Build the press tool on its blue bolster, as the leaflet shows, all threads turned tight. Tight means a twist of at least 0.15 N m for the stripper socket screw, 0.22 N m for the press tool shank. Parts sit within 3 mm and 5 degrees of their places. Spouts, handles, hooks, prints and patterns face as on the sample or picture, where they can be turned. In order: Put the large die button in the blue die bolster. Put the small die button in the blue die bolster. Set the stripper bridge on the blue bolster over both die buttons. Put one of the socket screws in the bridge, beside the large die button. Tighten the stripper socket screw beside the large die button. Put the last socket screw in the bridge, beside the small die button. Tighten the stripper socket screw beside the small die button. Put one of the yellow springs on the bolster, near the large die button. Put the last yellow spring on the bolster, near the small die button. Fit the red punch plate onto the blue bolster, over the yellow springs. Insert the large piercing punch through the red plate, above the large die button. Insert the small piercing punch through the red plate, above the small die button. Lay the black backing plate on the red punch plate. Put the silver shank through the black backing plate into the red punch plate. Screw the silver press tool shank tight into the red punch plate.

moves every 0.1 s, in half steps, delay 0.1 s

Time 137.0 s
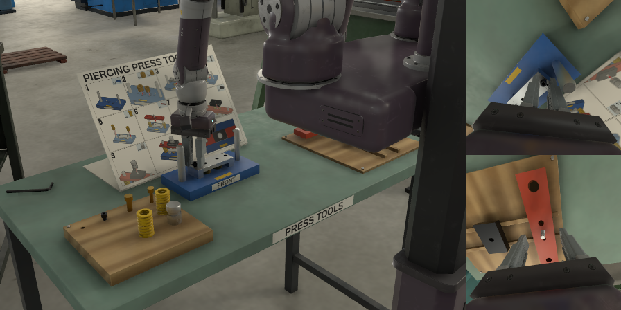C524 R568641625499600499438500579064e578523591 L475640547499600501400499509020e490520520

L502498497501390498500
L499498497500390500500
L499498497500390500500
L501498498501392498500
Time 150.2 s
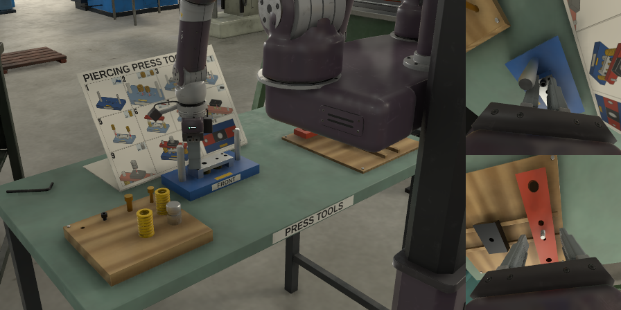C524 R568641625499600499438500579064e578523591 L475641547500600501474499597020e491522518

L499498497500390500500
L501498498500390500500
L501498498500390500500
L499498497500392500500
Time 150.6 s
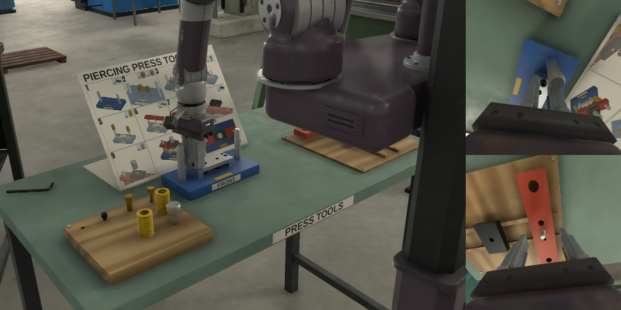C524 R568641625499600499438500579064e578523591 L475641547500600501412499547020e491522518

L499498497500392500500
L499498497501390498500
L499500497501390498500
L499500497500390500500
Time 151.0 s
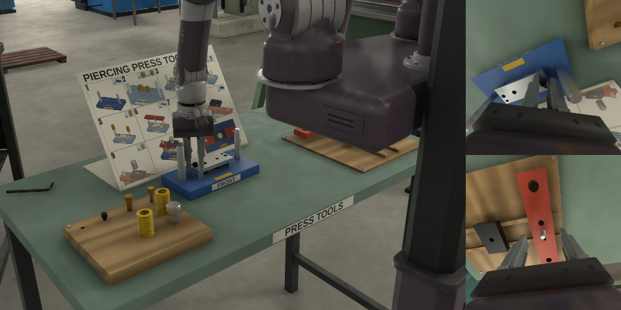C524 R568641625499600499438500579064e578523591 L475641547500600501405500469020e491522518

L501498498500390500500
L501498498500392500500
L499498497500390500500
L499498497500390500500
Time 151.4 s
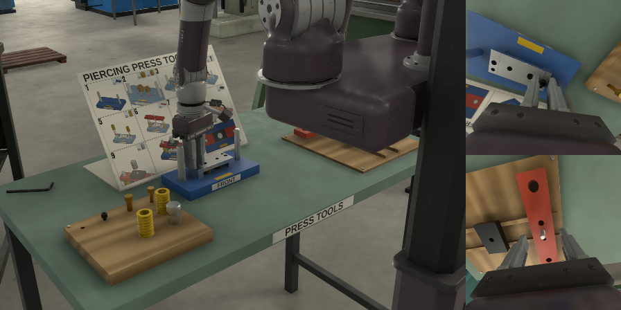C524 R568641625499600499438500579064e578523591 L475641547499600500457500410020e491522518

L499498497501390498500
L502498497501390498500
L502498497500390500500
L499498497500392500500
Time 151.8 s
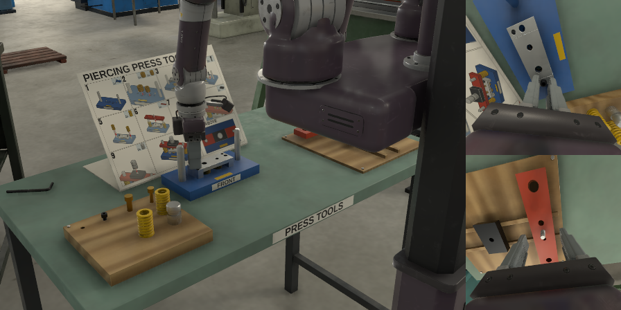C524 R568641625499600499438500579064e578523591 L475641547500600501537501407020e491522518

L499498497500392500500
L499498497500390500500
L501500498500390500500
L501500498500390500500
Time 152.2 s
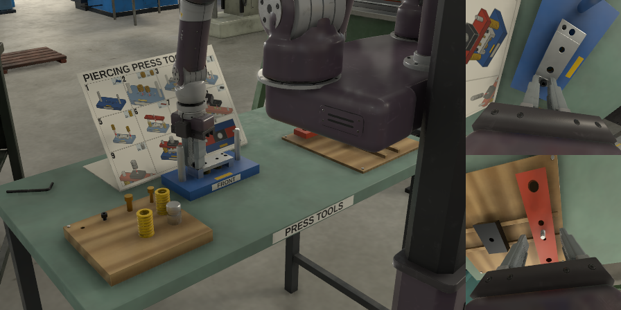C524 R568641625499600499438500579064e578523591 L475641547500600501593500462020e491522518

L499498497500398500500
L499498497500434500500
hold
hold
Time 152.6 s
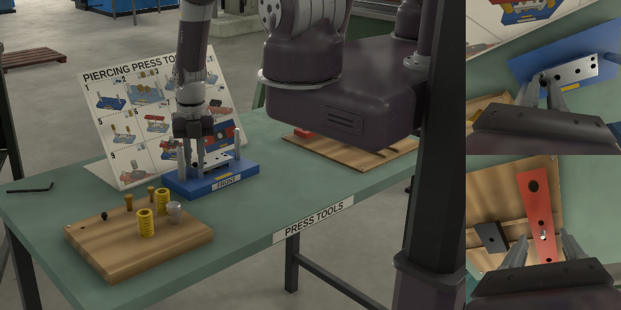C524 R568641625499600499438500579064e578523591 L475641547500600501598500521020e491522518

L499498497502500501480
hold
hold
hold
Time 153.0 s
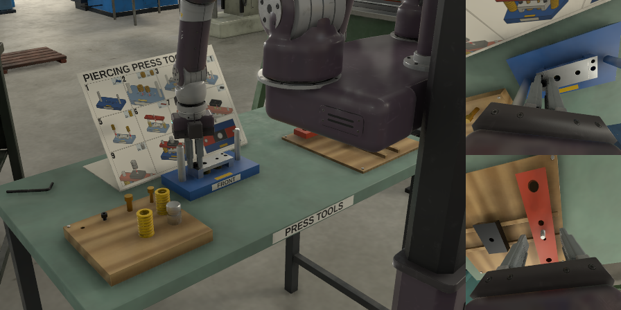C524 R568641625499600499438500579064e578523591 L475641547500600501598500521012e491522518

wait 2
L499498497500546500500
L499498497499592502500
L499498497499608502500
L499498497500610500500
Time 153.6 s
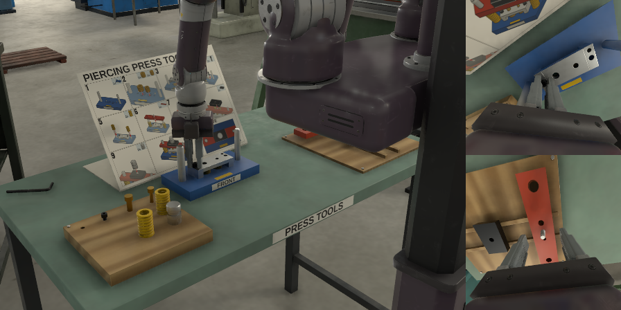C524 R568641625499600499438500579064e578523591 L475641547499600501598501478012e491522518

L499498497500610500500
L499498497500610500500
L499498497500610500500
L499498497500610500500
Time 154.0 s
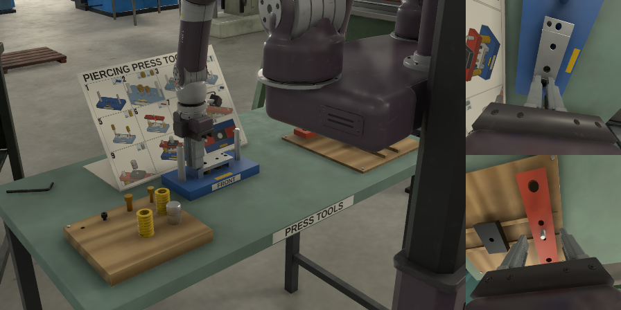C524 R568641625499600499438500579064e578523591 L475641547499600501551501414012e491522518

L499498497500608500500
L499498497500610500500
L499498497500610500500
L499498497500608500500
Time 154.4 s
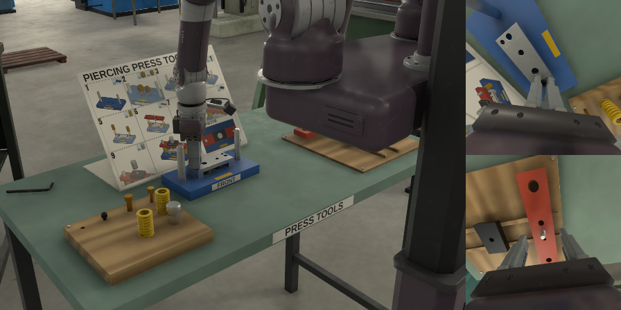C524 R568641625499600499438500579064e578523591 L475641547500600501473501404012e491522518

L499498497500610500500
L499498497500610500500
L499498497500610500500
L499498497500610500500
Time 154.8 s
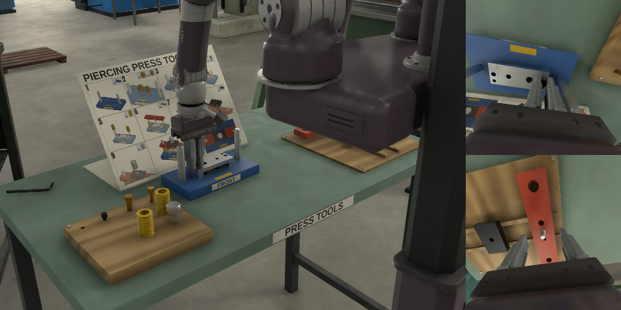C524 R568641625499600499438500579064e578523591 L475641547500600501412500453012e491522518

L499498497500610500500
L499498497500610500500
L499498497500610500500
L501498498500610500500
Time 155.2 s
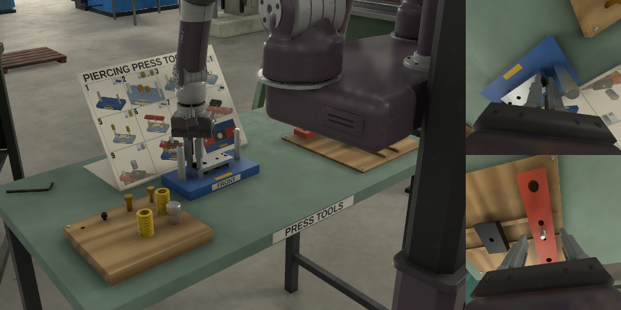C524 R568641625499600499438500579064e578523591 L475641547500600500405500532012e491522518

L501498498502610501500
L501498498502610501500
L501498498500608500500
L501498498500610500500
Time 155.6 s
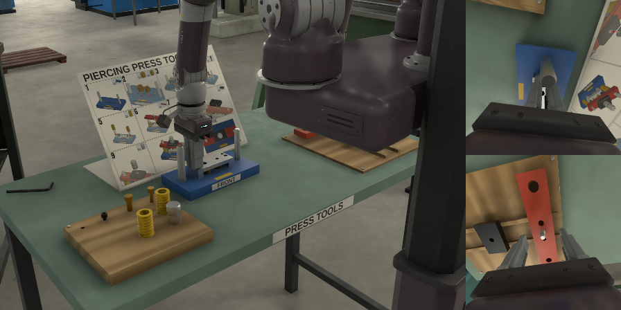C524 R568641625499600499438500579064e578523591 L475641547500600501458499591012e491522518

L501498498500610500500
L501498498500610500500
L501498498500610500500
L501498498500602500510
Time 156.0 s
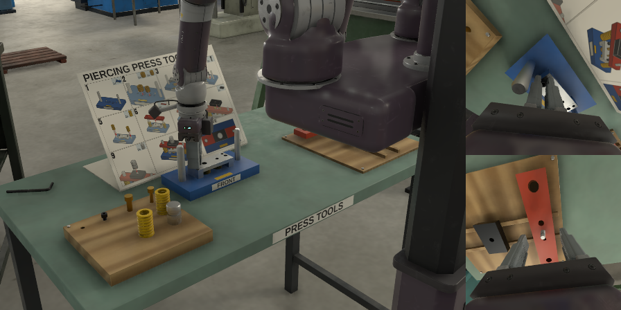C524 R568641625499600500438500579064e578523591 L475641547500600500537500593012e491522518

L499498497500564500508
hold
hold
L500500496501492498500
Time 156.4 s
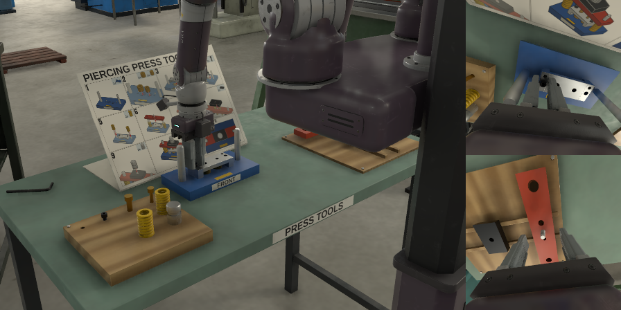C524 R568641625499600499438500579064e578523591 L475641547499600500570500572020e491522518

L500500496503454499500
L501498498500414500500
L501498498500394500500
L501498498500390500500
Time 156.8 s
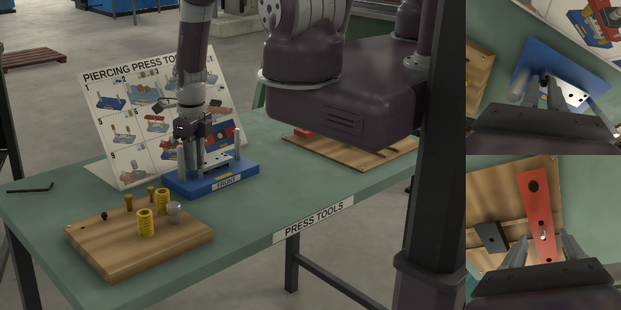C524 R568641625499600500438500579064e578523591 L475641547500600501534499594020e491522518

L499498497500390500500
L499498497500390500500
L499498497500390500500
L499498497500390500500
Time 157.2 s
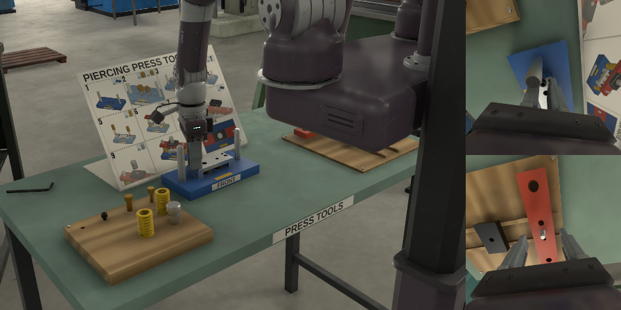C524 R568641625499600499438500579064e578523591 L475641547500600501455499589020e491522518

L501498498500392500500
L501498498500390500500
L499498497500390500500
L499498497501392498500
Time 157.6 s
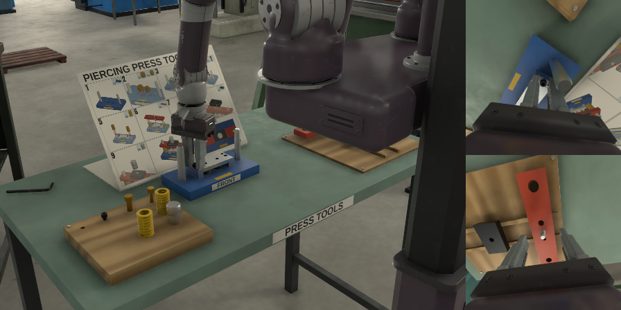C524 R568641625499600499438500579064e578523591 L475641547499600501404499529020e491522518

L500500496501390498500
L500500496500390500500
L499498497500390500500
L501498498500390500500
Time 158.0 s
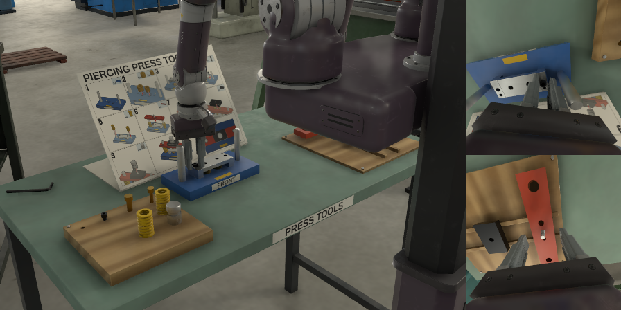C524 R568641625499600499438500579064e578523591 L475641547499600501413500450020e491522518

L501498498500390500500
L501498498500392500500
L499498497501390498500
L499498497501390498500
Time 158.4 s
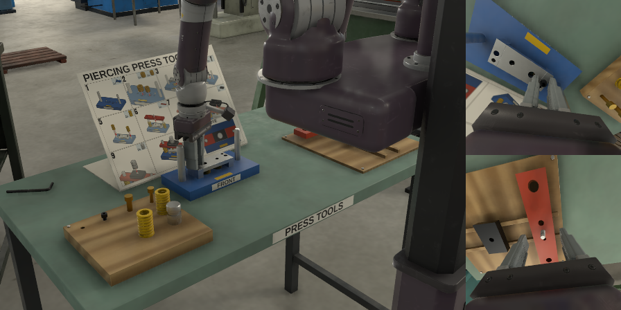C524 R568641625499600499438500579064e578523591 L475641547500600500477500403020e491522518

L499498497500390500500
L499498497500390500500
L502498497500392500500
L502498497500390500500
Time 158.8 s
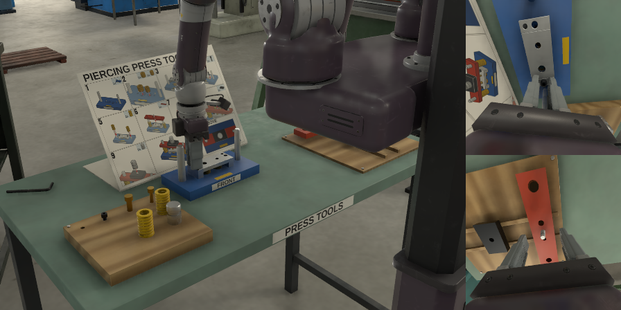C524 R568641625499600499438500579064e578523591 L475641547500600501555500416020e491522518

L499500497500390500500
L499500497500390500500
L499498497500392500500
L501498498500400500500
